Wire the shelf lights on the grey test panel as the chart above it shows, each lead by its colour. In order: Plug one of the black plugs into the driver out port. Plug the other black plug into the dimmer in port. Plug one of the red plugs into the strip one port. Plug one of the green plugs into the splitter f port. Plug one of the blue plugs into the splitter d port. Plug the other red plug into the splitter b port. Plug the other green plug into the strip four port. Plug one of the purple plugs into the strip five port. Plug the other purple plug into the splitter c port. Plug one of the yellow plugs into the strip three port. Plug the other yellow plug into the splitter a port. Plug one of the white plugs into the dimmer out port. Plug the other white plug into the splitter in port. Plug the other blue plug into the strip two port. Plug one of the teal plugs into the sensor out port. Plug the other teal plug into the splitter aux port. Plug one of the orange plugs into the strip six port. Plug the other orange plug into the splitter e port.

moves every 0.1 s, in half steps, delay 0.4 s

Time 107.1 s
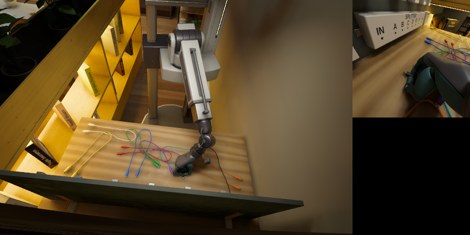C554 R529725320504588453400500492000t519536604i519557602m506534582r492530574l483531566e549672371

R499416497498504499500i502492495m500499496r500499496
R499414497497506501500t501509494i502490494m500499496r500500496l500501498
R506418494497508501500t501511493i502488492m500500496
R518428485498506499500t501513492i502487491r499500497
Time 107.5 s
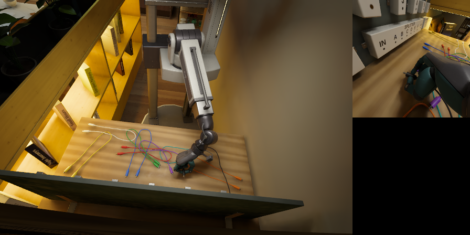C554 R529713320504588453400500492000t518536604i519558604m507533577r492529570l484530561e549663372

R540456469t502514491i503486490m500501498r499500497
R560486455501502498500t502516490i500485490m500500498
R570514450502504488500
R570532454501506479500
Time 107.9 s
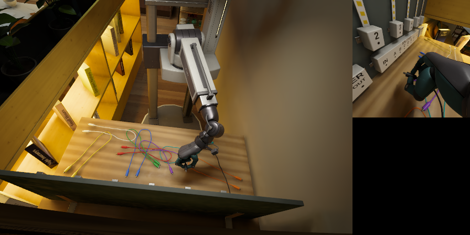C554 R530695320502588452400500496000t518536604i520558604m507532573r492528566l483531558e550648371

R565546463501508473500
R560556472502508469500
R549564481501506473500
R538566487501504479500
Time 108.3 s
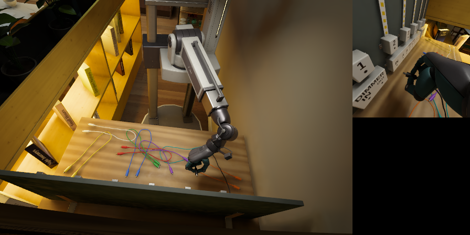C554 R541690312504588453400504499000t517536605i520557603m507532570r492528565l483531557e559643362

R523554480501504485500
R511538472501502492500
R503520473
R498508482501500498500t503514491i502487492
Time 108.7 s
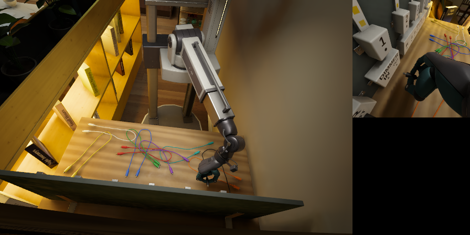C554 R555702305518586452403524505000t517536605i520557603m507532570r492528565l483531557e565650354

R497502491t503509494i501492495l501500500
Rt503507495i501494496
Rt502507495
Ri501493496
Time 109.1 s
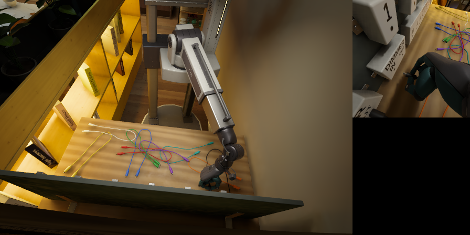C554 R559711300524585452405530507000t517536605i520557603m507532570r492528565l483531557e566656348

R499500497t500508495i501491495l500500501
R497500491t500509494i501490494
R497500484t501510494
R498500482498500499500
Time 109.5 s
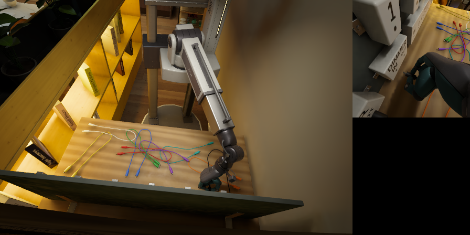C554 R559711299524584452405531507000t519536604i520558604m507532570r492528564l483531556e566656347

R498500482i502490494
R498500482
R498500482
R498500487
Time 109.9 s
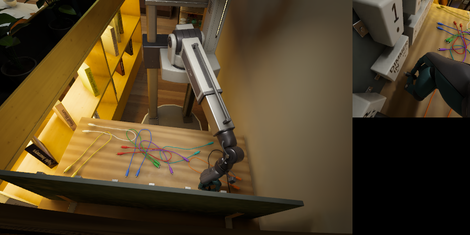C554 R559711297524585452405531507000t519536604i519558604m507532570r492528564l483531557e566656346

R498500489
Rt502512493i503488492
Rt502514492i503486491
Rt503516490i504484489
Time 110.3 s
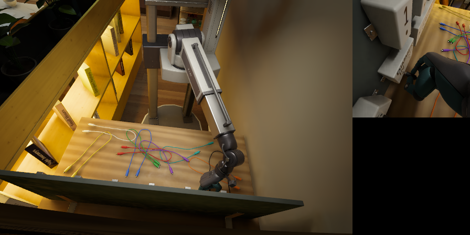C554 R559711294524584452405531507000t519536604i519558604m507532570r492528564l483531557e566657342

Rt503518488i504483487
Rt504523484i505479483
R499502491t504525481i506477480
R500502487t505526480i506477480
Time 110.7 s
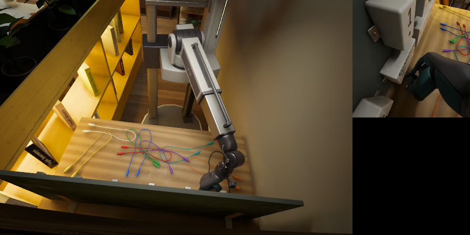C554 R559711293524584451405531507000t518536604i519558603m507532570r492528564l483531557e566657342

R501502485t506527479
R501504485
R499504483
R499502478
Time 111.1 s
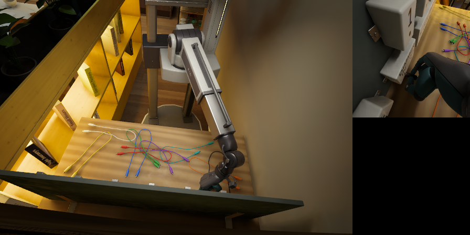C554 R559711293524584451405531507000t517536604i519556602m507532570r492528564l483531557e566657341

R499502478t505526478
R501504479
hold
R501504485
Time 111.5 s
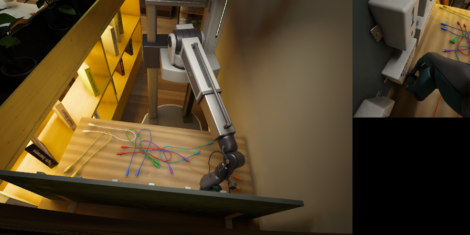C554 R559711292524584451405531507000t517537604i519556602m507532570r492528564l483531557e566657340

R501504492
R501504496
R500504500
R499502502
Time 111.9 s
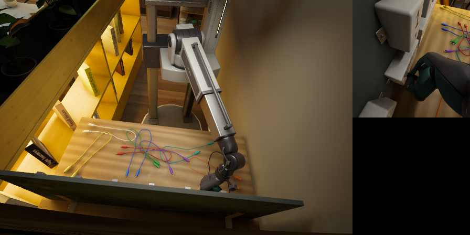C554 R559711291524584451405531507000t516537604i519557603m507532570r492528564l483531557e566657339

hold
R500502500
hold
hold
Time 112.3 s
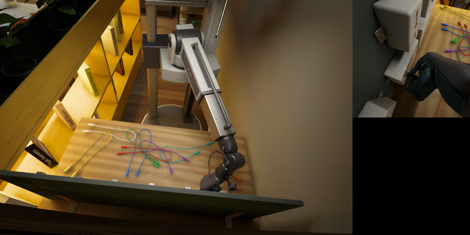C554 R559711291524584451405531507000t516537605i519557603m507532570r492528564l483531557e566657340

Rt502515490i503487491r500500499
Rt499500500i499500500r500500499
Rt500499500i500501500r499500500
Rr499500500
Rt500499499i500501500r500500499
Rt500499499r500500499
Rt500495500i499504501m500500501r501500500l500500501
Rt500491500i498509502m500500503r500501506l500500502
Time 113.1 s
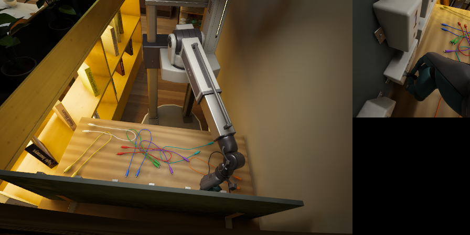C554 R559711291524584451405531507000t517536605i519559603m507532570r491528565l483531557e566657340

Ri498510502m500502510l500500509
Rt501497499i499505501m500501507l500500506
Rm499503512r500502508l500501509
Ri500498500m500500507l500501505
R497496501t500501500m500501506l500502504
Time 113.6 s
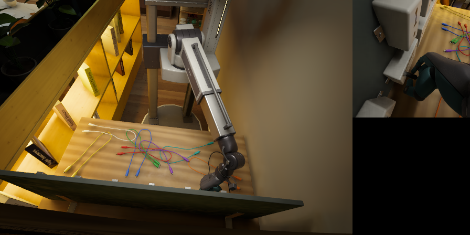C554 R559711291524584451405531507004t517529605i518565604m507532571r492529568l482531558e566657340

R494488506500502500500m500501503r499501502l500501504
R482478517502506501500
R465468528501512503500l500500502
R447464539503520505500m500502502l500500501
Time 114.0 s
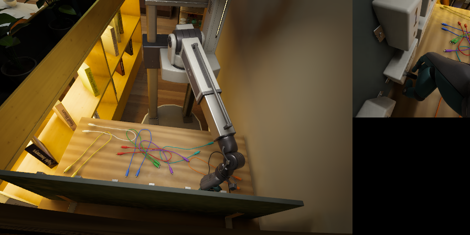C554 R559711291524584451405531507008t518528604i518568605m506534583r492531576l482531567e566657340

R427464547504528506500
R413468551506536508500
R409474552508538509500
R409480552508540507500
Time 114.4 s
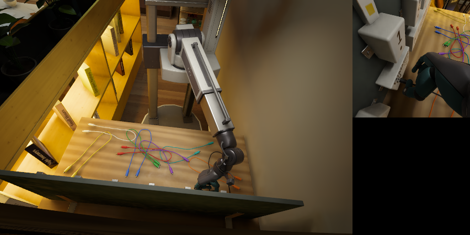C554 R553705296520585450405530513007t517528604i518567605m506535585r491531578l482532570e564653343

R409484552508542507500
R407486549508542507500
R407488549510540508500
R409490550511540506500
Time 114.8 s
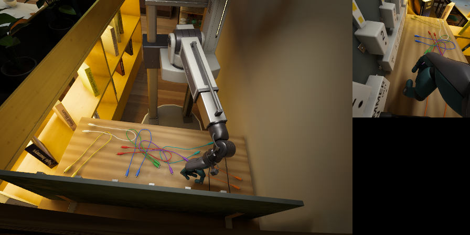C554 R534699308503587451411524539008t517529604i518567605m506536587r491531578l482532570e555647348

R409494550511540506500
R410496548511540506500
R412498548509540503500
R412502548509540503500
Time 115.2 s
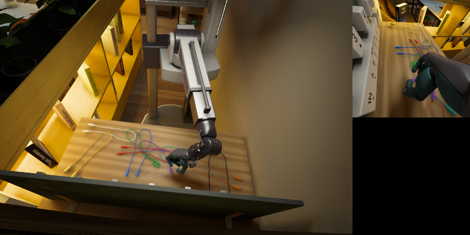C554 R514696320485590459426517565008t517529604i518567605m506536587r491531578l482532570e543645349

R413506546511540504500
R417510546510540501500
R419514547510540501500
R420520545510540501500
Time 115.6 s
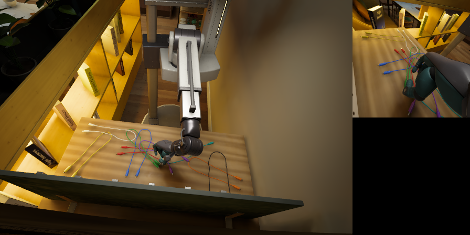C554 R494695331472592471448511585008t517529604i518567605m506536587r491531578l482532570e527644349

R423524541509538499500
R427528541509536499500
R431532536509532499500
R442536529507526498500
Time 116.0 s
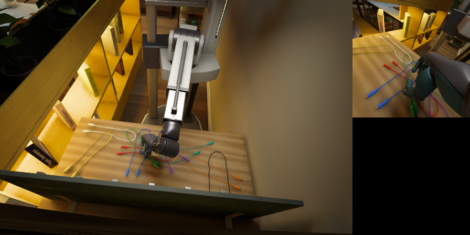C554 R478697341466593485472505596008t517528604i518567605m506536587r491531578l482532570e509647347

R457536521504520499500
R470530513504514499500
R483522507
R493512502
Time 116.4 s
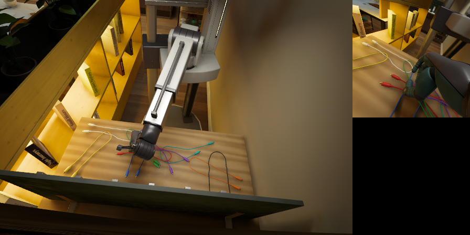C554 R460704352466594502501498600008t517528604i518567605m506536587r491531578l482532570e490653347

R500504500500500500500
R501502498
hold
hold
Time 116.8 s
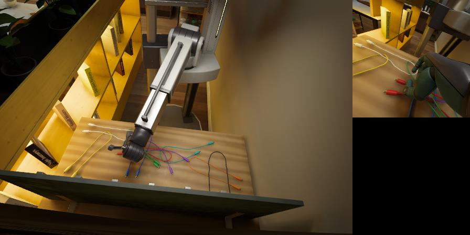C554 R455710355467594507510496599008t517528604i518567605m506536587r491531578l482532570e480660346

hold
hold
R503500499
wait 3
R499508502497486508500
R498516506497470516500
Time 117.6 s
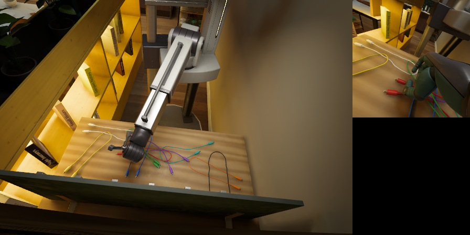C554 R455711355467594507510496599008t517528604i518567605m506536587r491531578l482532570e480660346

R496518507496468518500
R494520504496472513500
R489532502495480509500
R482542498496488507500
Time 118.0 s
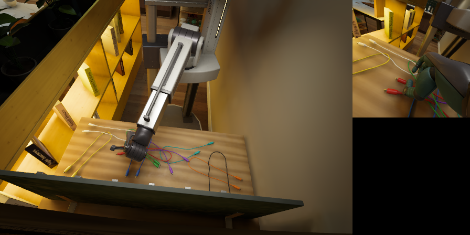C554 R455712355463593503502497600008t517528604i518567605m506536587r491531578l482532570e482661348

R480540496
R482532496
R491524497
R498518499
